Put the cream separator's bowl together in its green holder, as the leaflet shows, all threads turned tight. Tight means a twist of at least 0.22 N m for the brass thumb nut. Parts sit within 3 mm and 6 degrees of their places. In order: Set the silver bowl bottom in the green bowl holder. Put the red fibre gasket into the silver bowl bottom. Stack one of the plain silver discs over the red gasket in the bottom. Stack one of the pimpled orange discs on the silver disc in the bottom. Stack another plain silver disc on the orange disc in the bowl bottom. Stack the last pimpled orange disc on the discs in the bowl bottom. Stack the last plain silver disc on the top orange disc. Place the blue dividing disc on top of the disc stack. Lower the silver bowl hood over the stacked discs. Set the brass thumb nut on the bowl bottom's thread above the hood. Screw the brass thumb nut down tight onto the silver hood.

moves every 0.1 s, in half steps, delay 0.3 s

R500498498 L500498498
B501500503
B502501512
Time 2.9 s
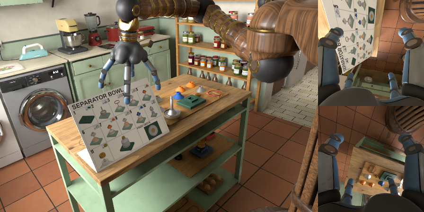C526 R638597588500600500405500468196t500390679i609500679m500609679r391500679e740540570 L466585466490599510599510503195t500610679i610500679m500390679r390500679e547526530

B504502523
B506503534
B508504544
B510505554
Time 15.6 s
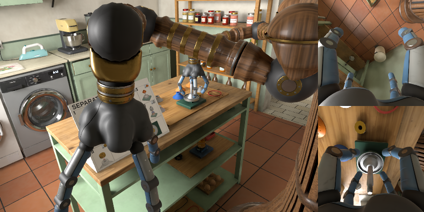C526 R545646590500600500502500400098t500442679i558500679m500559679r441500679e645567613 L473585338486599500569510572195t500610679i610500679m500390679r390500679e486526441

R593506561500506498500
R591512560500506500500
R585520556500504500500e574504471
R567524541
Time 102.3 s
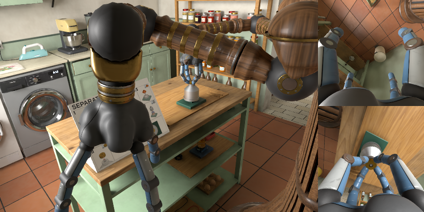C526 R541629586500600500462500593030t500476679i524500678m500525678r475501678e642558614 L473585338486599500569510572195t500610679i610500679m500390679r390500679e486526441

R502498498500594500500t500504498i495500498m499494498r507499497e494502499
R502498498500596500500t500499500i500501500m500501500r499500500
R502498498502560500500i501500500
R503498496500482500500t500499500i502500500m500502500r498500500
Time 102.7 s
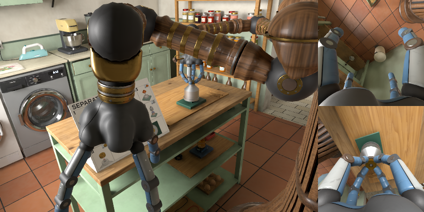C526 R541629586500600500542500591030t500476679i524500678m500525678r475501678e642559614 L473585338486599500569510572195t500610679i610500679m500390679r390500679e486526441

R503498496500424500500t500499500m500503500r498500500e494496501
R502498498500406500500t500497499i503500499m500504500r496500500
R502496498500404500500t500495499i505500499m500505500r496500500e494494501
R502496498500404500500i505500499m499503500
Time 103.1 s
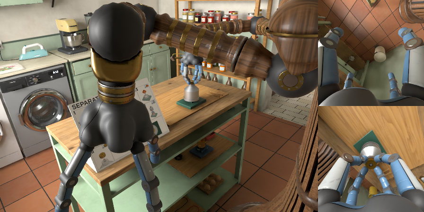C526 R541629586500600500556500583034t500473679i527500679m501527679r473501679e642559614 L473585338486599500569510572195t500610679i610500679m500390679r390500679e485525441

R502500498500404500500i503500500
R500500498500404500500i501500501e492498501
R500498498500406500500r499499500
R500498498500406500500
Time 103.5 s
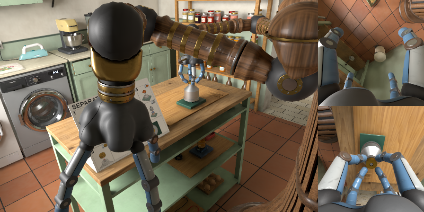C526 R541629586500600500487500599043t500468678i532500678m500531679r469501679e642558614 L473585339486599500569510572195t500610679i610500679m500390679r390500679e486526441

R500498498500404500500e494498501
R500498498500404500500
R503498496500406500500e494496501
R503498496500406500500
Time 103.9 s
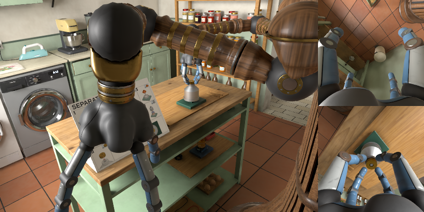C526 R541629586500600500424500565044t500468678i532500679m500531679r468500679e642558614 L473585338486599500569510572195t500610679i610500679m500390679r390500679e486526441

R502498498500404500500
R500498498500404500500e494498501
R500498498502406500500
R502498498502406500500
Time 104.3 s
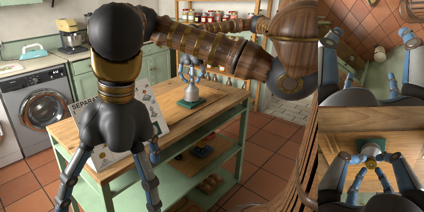C526 R541629586500600500400500498044t500468678i532500679m500531679r468500679e642557614 L473585338486599500569510572195t500610679i610500679m500390679r390500679e486525441

R502498498500406500500e494498501
R500498498500404500500
R500498498500404500500
R502498498500406500500e494498501
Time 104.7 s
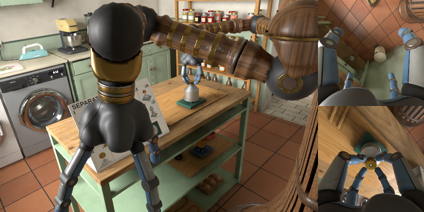C526 R541629586500600500427500432044t500468678i532500679m500531679r468500679e642558614 L473585339486599500569510572195t500610679i610500679m500390679r390500679e486525441

R502498498500406500500
R503498496500404500500e494498501
R503498496500404500500
R500498498500406500500t500502500i496500500m500497500r503500500e496498501
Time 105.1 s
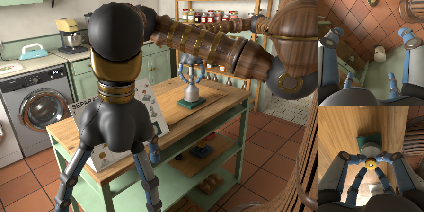C526 R541629586500600500490500400044t500468678i532500679m500531679r468500679e641557614 L473585339486599500569510572195t500610679i610500679m500390679r390500679e486525441

R500498498500406502500t500508500i491500500m500491500r509500500
R502498498500408502500t500511500i488500500m500488500r512500500
R502498498500438500500t500511500i487500500m500488500r512500500e496500501
R502498498502476500500t500501499i498500499m500499499r503501498
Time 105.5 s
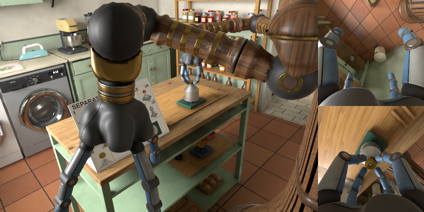C526 R541629586500600500559500419042t500469678i531500679m500530679r469500679e641557614 L473585339486599500569510572195t500610679i610500679m500390679r390500679e486525441

Rt500504496i493500495m500493495r509501494
Rt500508494i488499491m501487491r514501491
R502500498500504500500t500507496i490500494m500490495r511501494
R502498498500532500500
